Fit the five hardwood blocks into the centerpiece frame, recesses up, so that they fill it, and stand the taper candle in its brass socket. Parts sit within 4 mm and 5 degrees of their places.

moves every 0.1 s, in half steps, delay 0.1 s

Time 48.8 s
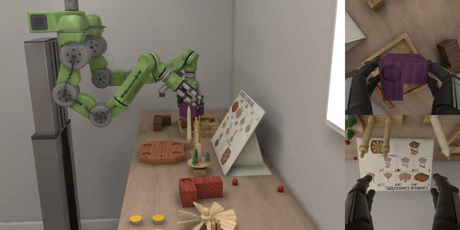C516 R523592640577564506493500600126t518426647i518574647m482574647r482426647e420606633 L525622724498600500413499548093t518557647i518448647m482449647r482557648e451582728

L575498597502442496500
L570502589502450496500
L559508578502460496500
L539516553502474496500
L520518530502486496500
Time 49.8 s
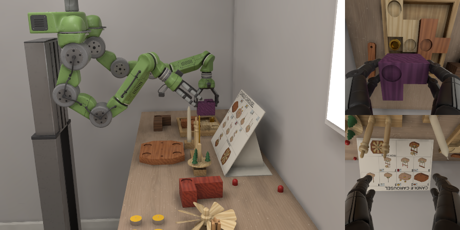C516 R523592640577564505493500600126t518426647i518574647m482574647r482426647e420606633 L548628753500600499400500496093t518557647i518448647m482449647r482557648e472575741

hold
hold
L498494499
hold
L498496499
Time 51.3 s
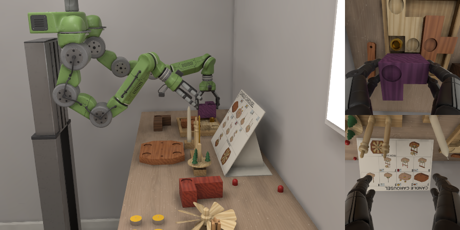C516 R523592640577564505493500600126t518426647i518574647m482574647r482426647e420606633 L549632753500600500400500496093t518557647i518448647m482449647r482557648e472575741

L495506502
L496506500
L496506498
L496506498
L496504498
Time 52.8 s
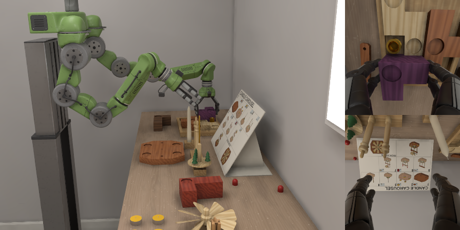C516 R523592640577564505493500600126t518426647i518574647m482574647r482426647e420606633 L548640753500600500400500496093t518557647i518448647m482449647r482557648e472579741

L496504498
L496500498
hold
hold
R494484493 Lt500485501i500521499m500521499r500480501
R490472481499500502500 Lt500501500i500500501m500500501r500500501
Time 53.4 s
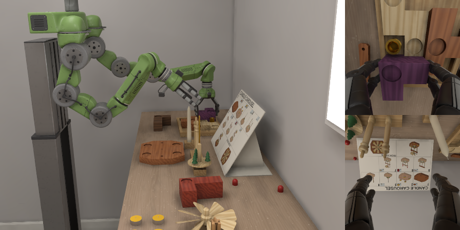C516 R523592640576564506493500600126t518426647i518574647m482574647r482426647e420606633 L548641753500600500400500496093t518557647i518448647m482449647r482557648e472579741

R478478452500500506500 Li500499500m500499500r500501500
R466494424499500513500 Lt500501500i500499500m500499500r500501500
R458510403500500517500 Lt500501500i500499500m500499500r500501500
R454522391497500523500 L496494498t500502500i500498500m500498500r500502500
R456528385498500527500 L496484498t500506500i500490500m500490500r500509500
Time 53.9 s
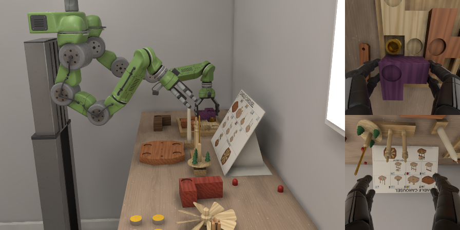C516 R515590622570571505492500600126t518426647i518574647m482574647r482426647e421603628 L548641753500600500400500496099t518560647i518445647m482446647r482560648e471580741

R458532386497500529500 L496472498501502498500t500505500r500508499
R463534385496500531500 L491458494500512494500t500502500m500493499
R466536387495502533500 L486446488500522489500i500498499r500500499
R470538384497502533500 L473438476501536481500r500498499
R474540384497500533500 L462430465504550476500r500497499
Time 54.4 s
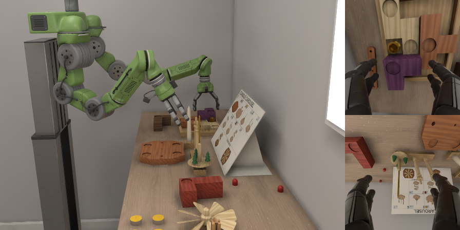C516 R505600591548588504492500600126t518426647i518574647m482574647r482426647e422595619 L547631751507600499401507508112t518564647i518436647m482437647r482568647e468581740

R483540383495500533500 L456434460507556473500r500497499
R489544383495500533500 L454440460510558470500
R501548386493502532500 L456450460515560469500
R511552388494502530500 L455456462517560470500
R522556392494500526500e563466435 L454458464521558470500e429524484
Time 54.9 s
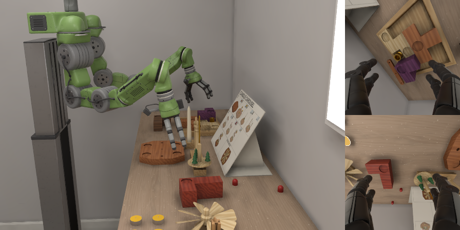C516 R501612560519598503492499600126t518426647i518574647m482574647r482426647e433583604 L536615741535594498424530558112t518564647i518436647m482436647r482564646e449593736

R530560400494500521500 L454458464524556469500
R532564416495500517500 L450458464528554468500
R530568437495500513500 L445462465530552469500
R521558465 L443460466533550468500
R509546489496502500500 L440460467534546469500
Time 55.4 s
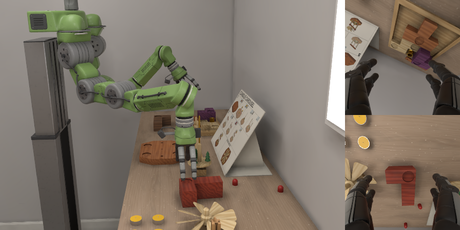C516 R509630537500600502491498600126t518426647i518574647m482574647r482426647e449574587 L524603730560580496472526593112t518564647i518436647m482436647r482564646e429601731

R503530499 L437458470533540472500
R501516503496500498500 L440462473528532475500
L453472479520522482500
L467480486513514490500
L479488494507508494500
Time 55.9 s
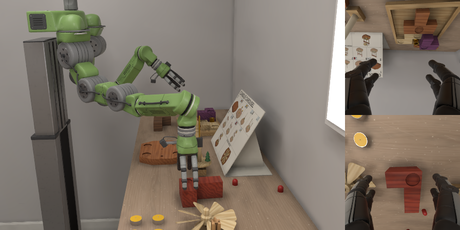C516 R509636536500600500492500600126t518426647i518574647m482574647r482426647e451577586 L509593723575565494506502600112t518564647i518436647m482436647r482564646e408607729

R499500502 L488494497503504497500
hold
hold
L497498503
hold
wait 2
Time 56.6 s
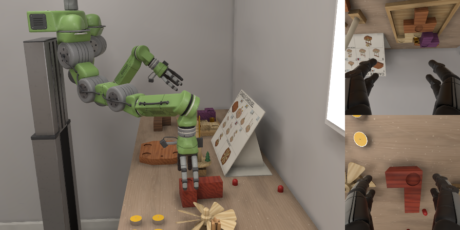C516 R509636536500600500492500600126t518426647i518574647m482574647r482426647e451577587 L508592722576565494508500600112t518564647i518436647m482436647r482564646e407607729

R498496504 L499500502
R500496506
L498500504
hold
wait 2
R497510503t500505500i500495500m500495500r500505500
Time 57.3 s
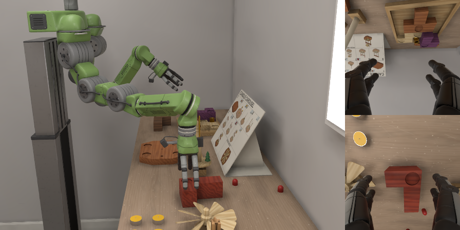C516 R510636536500600500492500600126t518426647i518574647m482574647r482426647e451577587 L508592722576565494508500600112t518564647i518436647m482436647r482564646e407607729

R498522504
R498532504t500504500i500496500m500496500r500504500
R499534502t500502501i500497501m500497501r500503501
R497528501t500510503i500484504m500484504r500516504
R497518501t500501500i500499500m500499500r500501500
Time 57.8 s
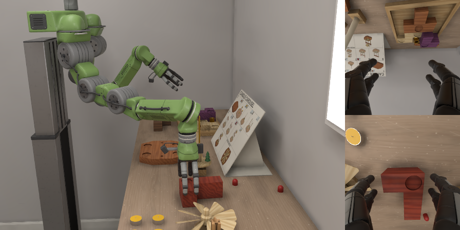C516 R510643537500600500492500600121t518431647i518568647m482568647r482432647e451580587 L508592722576565494508500600112t518564647i518436647m482436647r482564646e407607729

R497508503t500506501i500490502m500490502r500510502
Rt500496498i500507497m500507497r500493497
Rt500502500i500497500m500497500r500503500
Rt500496499i500507498m500507498r500493498
Rt500503499i500502499m500502499r500498499
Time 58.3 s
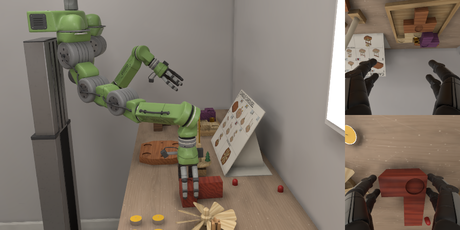C516 R510646537500600500492500600111t518436648i518562648m482562648r482438648e451581587 L508592722576565494508500600112t518564647i518436647m482436647r482564646e407607729

Rt500508499i500497499m500497499r500503499
Rt500513499i500491499m500491499r500509499
Ri500490499m500490499r500510499
Rt500500501i500499500m500499500r500501500
Rt500509502i500483502m500483502r500515502
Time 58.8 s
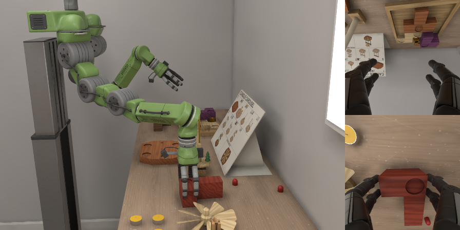C516 R510646537500600500492500600096t518445646i518557647m482557647r482444647e451581587 L508592722576565494508500600112t518564647i518436647m482436647r482564646e407607729

Rt500521500i500466499m500466499r500532499
Rt500528498i500457496m500457496r500542496
hold
hold
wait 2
R499480502
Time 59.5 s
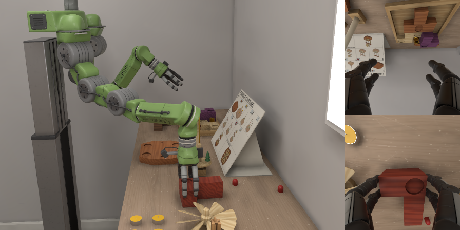C516 R510646537500600500492500600093t518447648i518555647m482555647r482447648e451581587 L508592722576565494508500600112t518564647i518436647m482436647r482564646e407607729

R498460504499502497500
R503432508496508494500
R503408514493516491500
R507386520492524484500
R508376523491528479500
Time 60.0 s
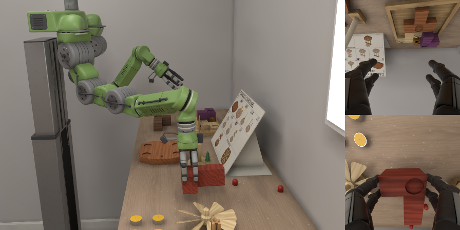C516 R511627538507600495503505600092t518447648i518555647m482555647r482447648e448580591 L508592722576565494508500600112t518564647i518436647m482436647r482564646e407607729

R510372523490532477500
R512372524491534475500
R512372524492534471500
R512376524494532472500
R511384522496528477500
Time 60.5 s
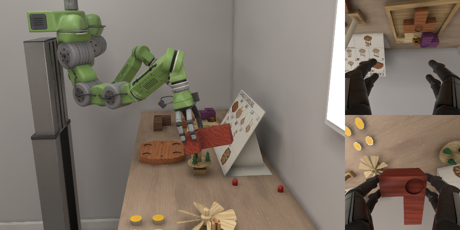C516 R515598543525595482532509594092t518447648i518555647m482555647r482447648e446577595 L508592722576565494508500600112t518564647i518436647m482436647r482564646e407607729

R510396519497522481500
R505422515499514487500
R504446512499506491500
R501466509500502496500
R498478506500502496500
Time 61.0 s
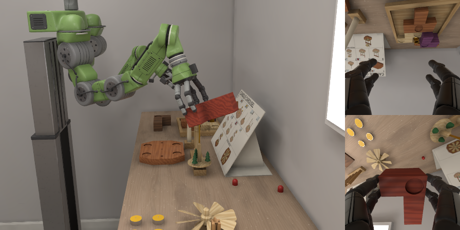C516 R518576547534591476546506588092t518447648i518555647m482555647r482447648e448568596 L508592722576565494508500600112t518564647i518436647m482436647r482564646e407607729

hold
R497494503
hold
hold
B500500502
B499501508
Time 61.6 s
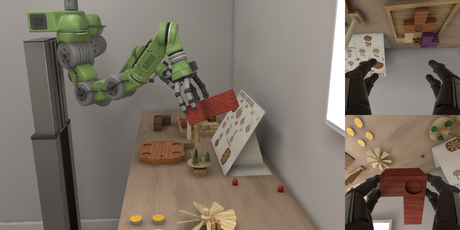C516 R518576547534591476547506588092t518447648i518555647m482555647r482447648e448568596 L508592722576565494508500600112t518564647i518436647m482436647r482564646e407607729

B497502517
B495503527
B493504536
B491505544
B490506552
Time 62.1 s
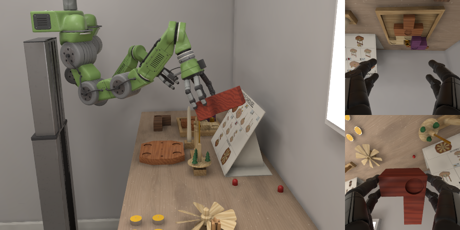C516 R527576562536591479539505592092t518447648i518555647m482555647r482447648e452568603 L501592735576565501498500600112t518564647i518436647m482436647r482564646e401607733

B488506559
B487507565
B486507570
B486507574
B485508578
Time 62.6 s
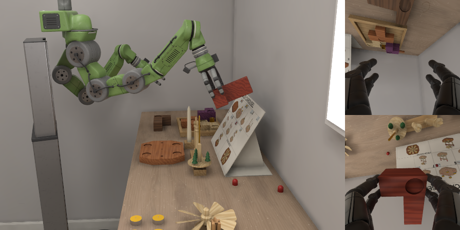C516 R544576603540591489516506599092t518447648i518555647m482555647r482447648e461568625 L477592766574565519475500597112t518564647i518436647m482436647r482564646e382607739

B484509581
B484508581
Rt500526498r500539496 B484508581
B484508581
B484508579
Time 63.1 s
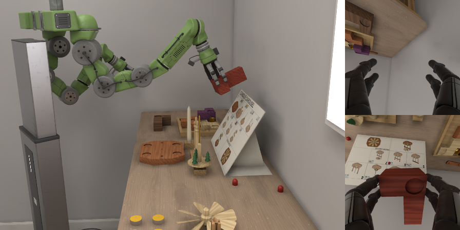C516 R551576661542591501485506599093t518447648i518555647m482555647r482447648e465568655 L438592795565565541447500585112t518564647i518436647m482436647r482564646e355607741

B485508576
B486508571
B487507567
B488506561
B490505554
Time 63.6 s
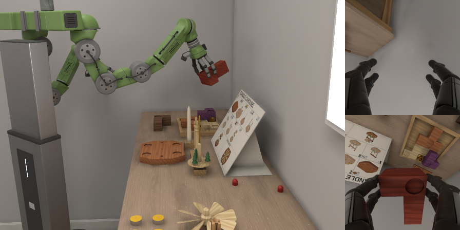C516 R541576711540591512459506591093t518447648i518555647m482555647r482447648e461568684 L397592810551565556426500567112t518564647i518436647m482436647r482564646e331607735

B491505546
B493504538
B494503529
B496502521
B498502512
